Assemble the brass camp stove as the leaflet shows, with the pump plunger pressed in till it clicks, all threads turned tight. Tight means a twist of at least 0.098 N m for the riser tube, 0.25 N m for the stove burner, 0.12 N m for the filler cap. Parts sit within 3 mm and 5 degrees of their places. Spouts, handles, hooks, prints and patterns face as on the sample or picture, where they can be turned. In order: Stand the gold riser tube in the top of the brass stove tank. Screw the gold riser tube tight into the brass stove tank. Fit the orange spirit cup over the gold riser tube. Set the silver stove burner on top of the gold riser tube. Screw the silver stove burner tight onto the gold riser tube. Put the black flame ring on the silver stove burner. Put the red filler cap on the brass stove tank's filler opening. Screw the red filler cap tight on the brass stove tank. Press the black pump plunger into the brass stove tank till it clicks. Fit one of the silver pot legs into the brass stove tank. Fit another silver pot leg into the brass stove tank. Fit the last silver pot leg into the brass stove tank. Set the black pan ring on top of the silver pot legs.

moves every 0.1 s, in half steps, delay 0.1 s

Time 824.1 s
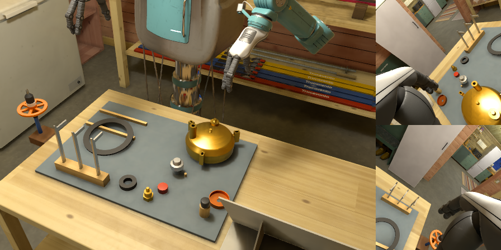C539 R434604490500600500439500421096t515488623i521606624m504606625e395571557 L536629460500600500561500579096t515512623i521394624m504394625e602621509

hold
E491498
E467493
E433485
E401478
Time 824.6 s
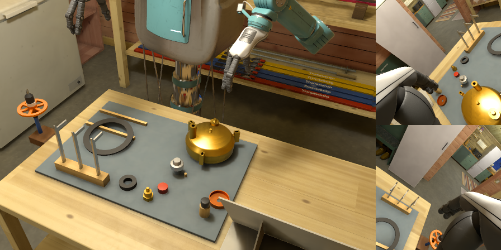C539 R434604490500600500439500421096t515488623i521606624m504606625e395571557 L536629460500600500561500579096t515512623i521394624m504394625e602621509

E379473
E371472
E379474
E403479
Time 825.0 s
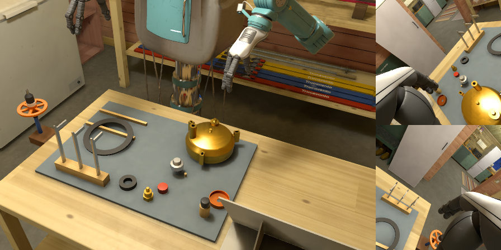C539 R434604490500600500439500421096t515488623i521606624m504606625e395571557 L536629460500600500561500579096t515512623i521394624m504394625e602621509

E438486
hold
hold
hold
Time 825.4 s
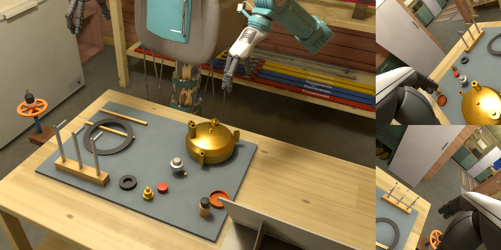C539 R434604490500600500439500421096t515488623i521606624m504606625e395571557 L536629460500600500561500579096t515512623i521394624m504394625e602621509

hold
hold
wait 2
B500505504
B500516513
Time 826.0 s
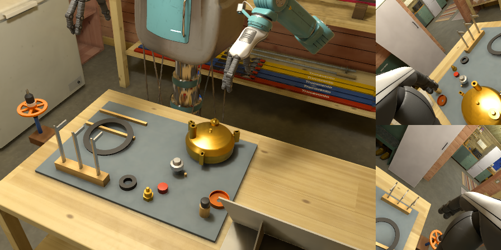C539 R435604489500600500440500420096t515488623i521606624m504606625e396571556 L538629459500600500560500580096t515512623i521394624m504394625e603621509

B499529525
B498541535
B497551543
B497557548
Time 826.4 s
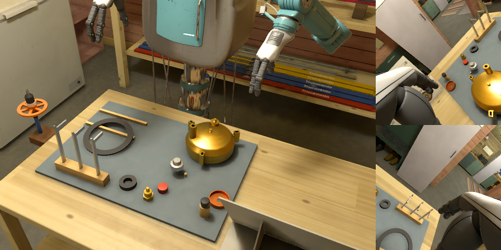C539 R463604471500600500449500414096t515488623i521606624m504606625e413571536 L567629453500600500551500586096t515512623i521394624m504394625e623621510

B497561551
B497561552
B496559551
B497554546
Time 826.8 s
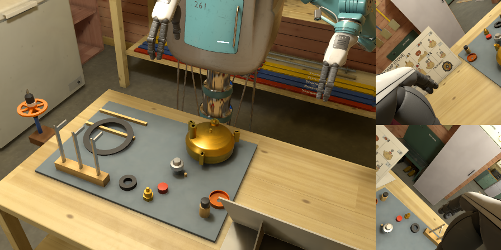C539 R498604453500600500462500408096t515488623i521606624m504606625e443571508 L605629450500600500538500592096t515512623i521394624m504394625e655621516

B498547539
B498536531
B499524522
B500512510
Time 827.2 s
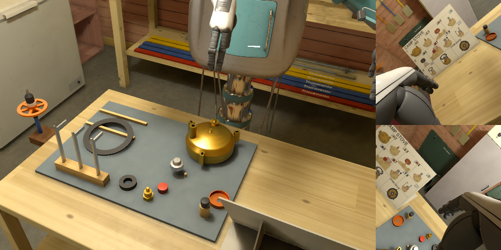C539 R526604444500600500471500404096t515488623i521606624m504606625e465571493 L632630452499600500529500596096t515512623i521394624m504394625e675622522

hold
hold
hold
hold
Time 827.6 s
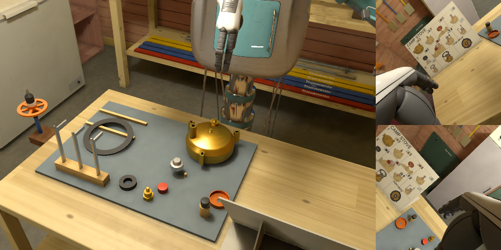C539 R525604444500600500471500404096t515488623i521606624m504606625e465571493 L631629452500600500529500596096t515512623i521394624m504394625e676621522

hold
hold
hold
L490502499500504500500t500497501i500503501m500504500
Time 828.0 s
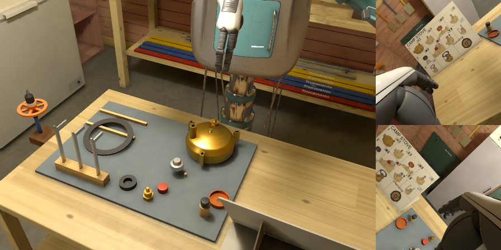C539 R525604444500600500471500404096t515488623i521606624m504606625e465571493 L632629452500600500529500596096t515512623i521394624m504394625e676621522

L479506497500510500500t500491501i500509501m500509500
L460512493500520500500t500489501i500511501m500512500
L440516492500528500500t500489500i500512500m500512500
L421520492500538500500t500489500i500511500m500512500
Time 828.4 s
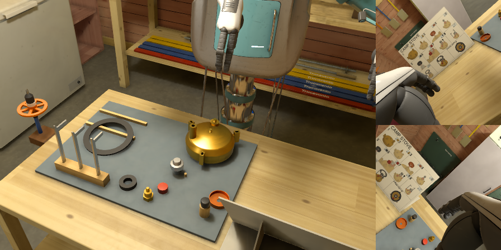C539 R526604444500600500471500404096t515488623i521606624m504606625e465571493 L622632451501600500544499590077t515500624i521408625m504407625e677619518

L406520492500546500500t500498500i500501500m500501500
L399518495499550503500t500488500i500507500m500504500
L397514496499550503500t500497500i500502500e494462418
L400512496499548503500t500496500i500504500m500505500e470496417
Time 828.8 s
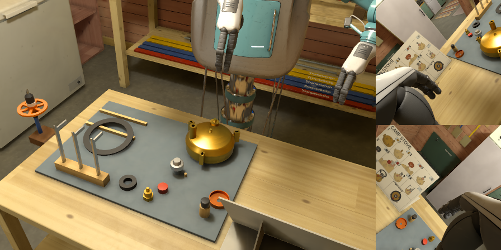C539 R526604444500600500471500404096t515488623i521606624m504606625e466571493 L603635450500600501569499572064t515491625i521414626m504411625e678611503

L402510492498548501500t500497500i500502500m500502500e441534417
L397508493499548503500t501482498i500512499m500506499e420554418
L397508493501550502500t500498500i500501500m500501500e411550422
L407508494500546500500t500503500m500501500
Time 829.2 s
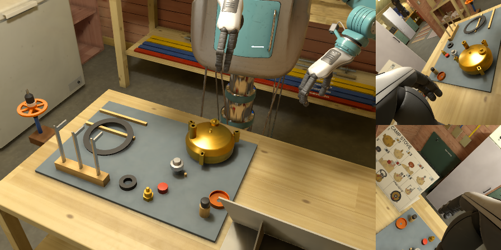C539 R526604444500600500471500404096t515488623i521606624m504606625e466571493 L582638448500600501590499544048t516481624i521421625m504416625e663620486

L423508495498542501500
L445508500498530501500i500498500
L467506500500520500500
L486502500500510500500t500501500
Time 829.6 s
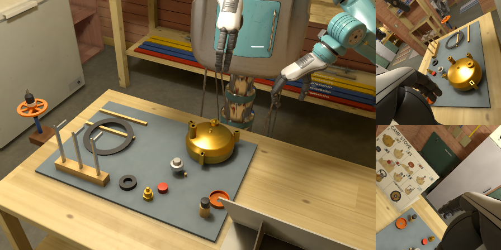C539 R526604444500600500471500404096t515488623i521606624m504606625e466571493 L570639448501600500598499520059t515490624i521416626m504416625e651623478

hold
L500500500
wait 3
R500498500 L500498500
Re502504499 Le499508496
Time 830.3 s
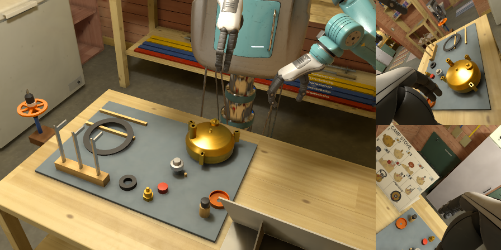C539 R526604444500600500471500404096t515488623i521606624m504606625e465571493 L569639448501600500598499520060t515490624i521416626m504416625e650623477

Re501508497 Le499512491
Re502512496 Le498516487
Re502512496 Le496518483
R500498500e504514495 Le495522482
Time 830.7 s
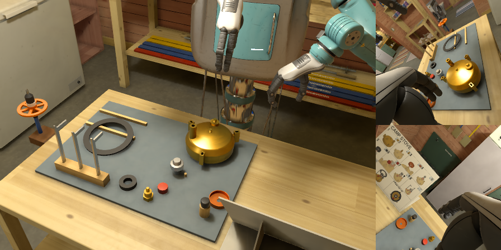C539 R526604444500600500471500404096t515488623i521606624m504606625e466573492 L569639448501600500598499520060t515490624i521416626m504416625e650626475

Re504516495 Le493524478
Re504518495 L500498500e492524477
Re504518495 Le491524475
Re506518494 Le491524475
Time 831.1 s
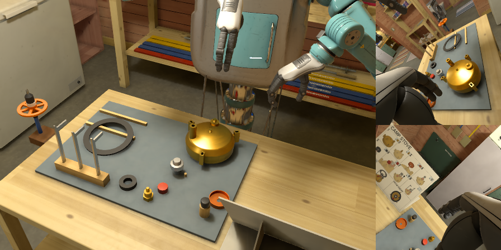C539 R526604444500600500471500404096t515488623i521606624m504606625e467577491 L569639448501600500598499520060t515490624i521416626m504416625e648631470

Re506518494 Le491524475
Re506518494 Le491524475
Re506518494 Le490522473
Re506518494 Le490522473
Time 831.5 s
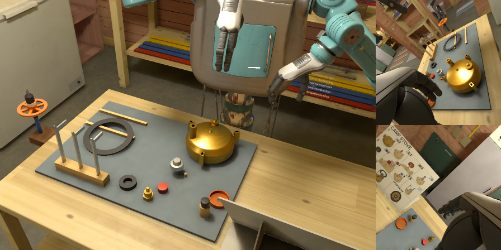C539 R526604444500600500471500404096t515488623i521606624m504606625e468581489 L569639448501600500598500520060t515490624i521416626m504416625e646636465

R500500500e506518494 Le488522474
Re506518494 L500500500e488520474
Re506518494 Le488520474
Re506518494 L500502500e488520474
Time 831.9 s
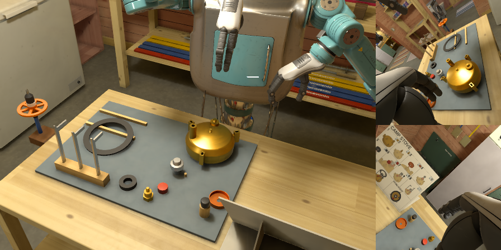C539 R526604444500600500471500404096t515488623i521606624m504606625e469584488 L569639448501600500598500520060t515490624i521416626m504416625e643640459

R500502500e504514495 Le491516479
Re503510498 Le494510487
L500500500
Re502504499 Le501504497
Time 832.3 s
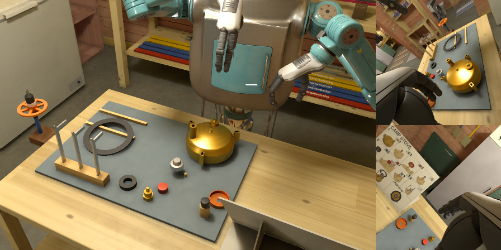C539 R526604444500600500471500404096t515488623i521606624m504606625e470587487 L569639447500600500598500520060t515490624i521416626m504416625e642642456

hold
hold
hold
hold
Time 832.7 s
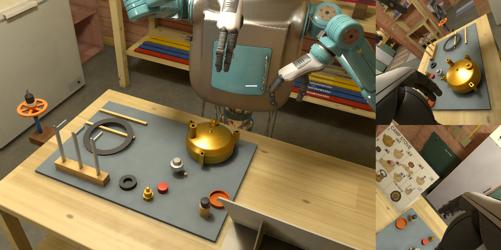C539 R526604444500600500471500404096t515488623i521606624m504606625e470587487 L569639447501600500598500520060t515490624i521416626m504416625e642642456

hold
R500502500501500497500
R502502503501502494500
R503502505502506489500
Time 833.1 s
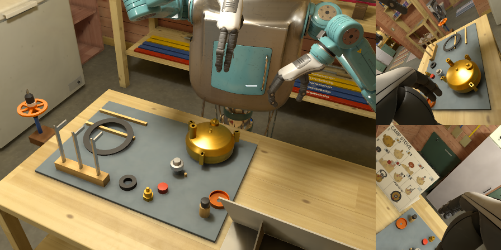C539 R526604444502600500471501404096t515488623i521606624m504606625e469587487 L569639448501600500598499520060t515490624i521416626m504416625e642643456

R505502508505508482500e491500504
R508504512509510477500e483502506
R510502515510512472500e483502506
R515502519513514465500e480508506
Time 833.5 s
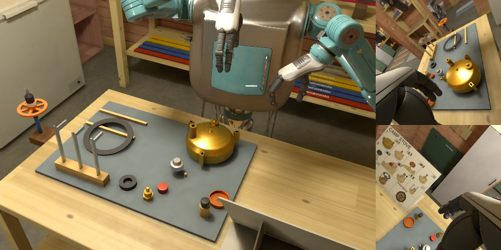C539 R528605446515599504466509407096t515488623i521606624m504606625e467588488 L569639448501600500598499520060t515490624i521416626m504416625e642642456

R520502523518516457500e476514506
R526502529523518451500e476514506
R534500538530516447500e468520509
R547498543536510441500e471522507
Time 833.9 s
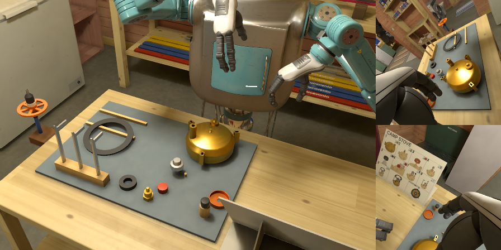C539 R534605452546588514462534414096t515488623i521606624m504606625e461591490 L569639447501600500598499520060t515490624i521416626m504416625e642642456

R558496546541504438500e471526507
R567492547542496437500e474532505
R569486543541490435500e483538499
R568476539538488434500e484534501
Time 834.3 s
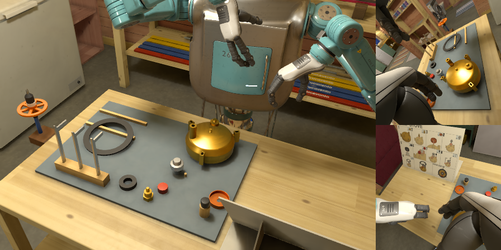C539 R548602462578552534484570430096t515488623i521606624m504606625e456597490 L569639447501600500598499520060t515490624i521416626m504416625e642643456

R565468534537490435500e488532500
R558460519536494434500e492536498
R545450504536500431500e490540499
R530442488540508429500e487542502
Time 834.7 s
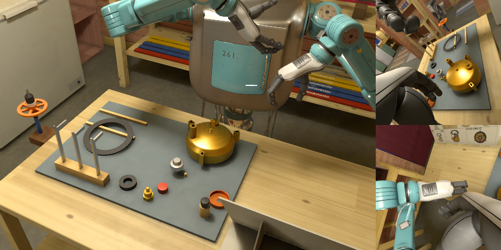C539 R561592469589500546525584451096t515488623i521606624m504606625e454604490 L569639448501600500598499520060t515490624i521416626m504416625e642643456

R510432467547518429500e484542505
R486424445556528428500e480540510
R456422421567534427500e477538515
R422426398579540427500e471536521
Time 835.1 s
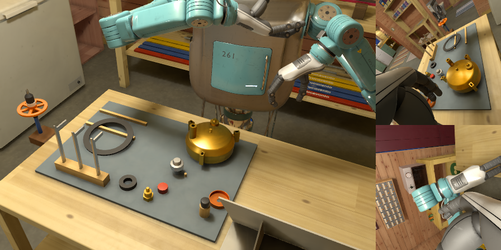C539 R559572457575436515566572477096t515488623i521606624m504606625e450612492 L569639448501600500598499520060t515490624i521416626m504416625e642643456

R387436382589542425500e465532527
R360456381597538425500
R346484388601534427500
R341510403601530427500e459518543
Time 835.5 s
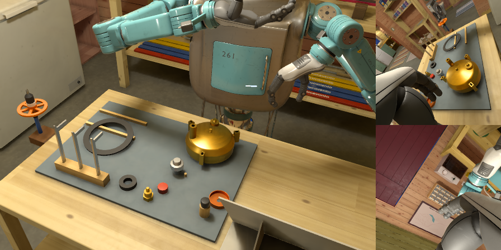C539 R535562433535418454590543492096t515488623i521606624m504606625e442618499 L569639448501600500598499520060t515490624i521416626m504416625e642643456

R344536425599526428500e462518544
R355562446596524430500e463518546
R369580468593522434500e464514547
R387592492590520437500e469510544
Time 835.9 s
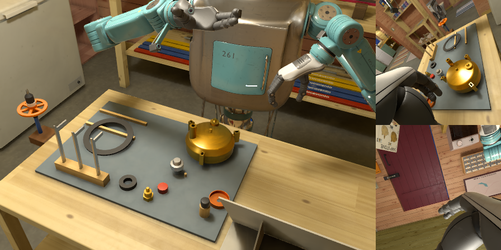C539 R501573417489464407599498489096t515488623i521606624m504606625e434621509 L569639448501600500598499520060t515490624i521416626m504416625e642643456

R406600513588518440500e470508546
R424602533584516445500e473506546
R440600551581514452500e476504544
R456594567577512457500e478502543
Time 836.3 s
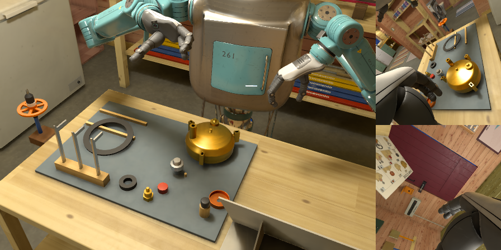C539 R480600423477540411588470464096t515488623i521606624m504606625e428622519 L569639448501600500598500520060t515490624i521416626m504416625e642643456

R466584580573512462500e481500541
R476574587570510469500e483498540
R484562592564508473500e487496535
R488552591560508478500e487496535
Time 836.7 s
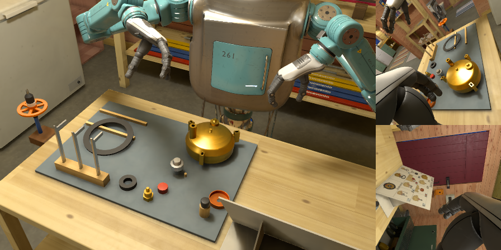C539 R475617442486582444577473442096t515488623i521606624m504606625e424622528 L569639448501600500598500520060t515490624i521416626m504416625e642643456

R491542589555506481500e489496531
R494532585550504484500e491496527
R496526579544502488500e494498520
R497518569538502492500e495498518
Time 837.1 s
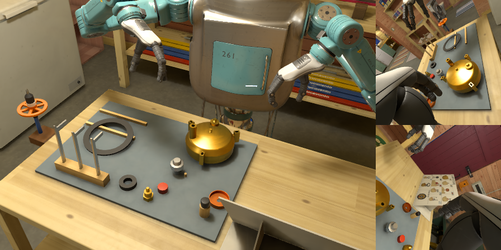C539 R474625462496597477572487432096t515488623i521606624m504606625e422622534 L569639448501600500598499520060t515490624i521416626m504416625e642643456

R496512560532502494500
R497508550526500495500
R497506540519500497500
R499504527513500498500
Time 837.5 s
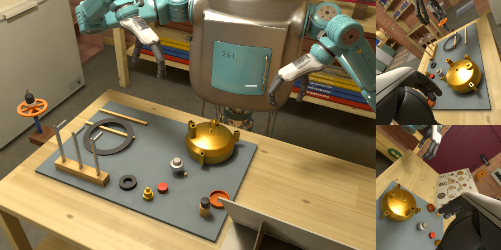C539 R473627472499600495572497430096t515488623i521606624m504606625e421621538 L569639448501600500598499520060t515490624i521416626m504416625e642643456

R501502516509500499500
hold
hold
hold
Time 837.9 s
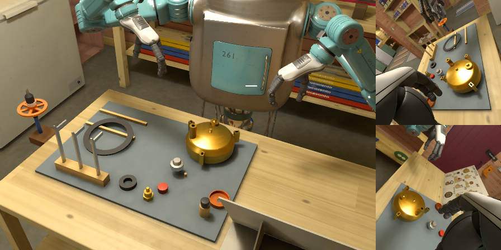C539 R473628476500600500572500430096t515488623i521606624m504606625e421620538 L569639448501600500598499520060t515490624i521416626m504416625e642643456

R499506491t500505501i500495501m500495500 L491504501504498502500t500504500i500497500m500497500
R500512481500502500500t500510501i500490501m500489500 L480510499509494503500e502498499
R500524464500504500500t500511501i500488501m500488500 L465524497519490507500t500503500e500502500
R501536447500504500500t500513500i500488500m500488500 L449534495525484510500e487518502
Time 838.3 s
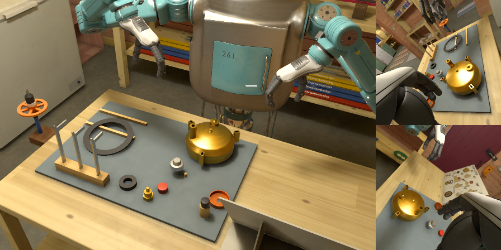C539 R473630472500600500571500429085t515497624i521596626m504597625e422622536 L565642448498600507597500524066t515493624i521413626m504413625e641643456

R500548431500506500500t500512500i500489500m500488500 L431546493533480514500
R501556421500508500500t500512500i500489500m500488500 L420552490538476521500
R500558416500508500500t500512500i500489500m500488500 L415554491541474523500
R501558413497506499500t500506500i500498500m500499500 L414552492540472524500
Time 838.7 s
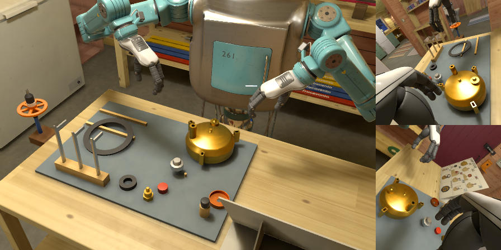C539 R473641456500600501567501426057t515511624i521582626m504583625e426627526 L549652447482593532592504540066t515494624i521413626m504413625e634653457

R501558413497506499500t501519498i500490499m500496499 L415554494538472525500
R499560415498508501500t500501500i500497500m500497500 L417558497535474528500
R499558415498508501500t500507499i500493499m500495499 L428564499533474529500
R501558413498508501500t499494500i500502500m500498500 L442570502530476528500
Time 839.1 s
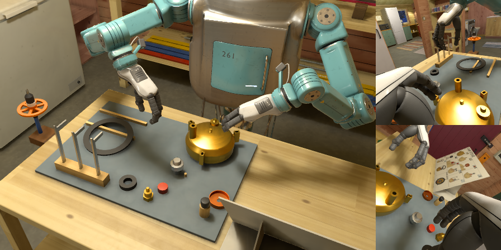C539 R473652440500600501564500423042t516520624i521576625m504579625e432633516 L533661447462579548583506556066t515494624i521413626m504413625e626666465

R501558413498508501500t500496500 L463566502520482520500
R501560413498508501500 L482554502510490512500
R501558413497508499500 L496536501
R500556416497508499500 L500522500
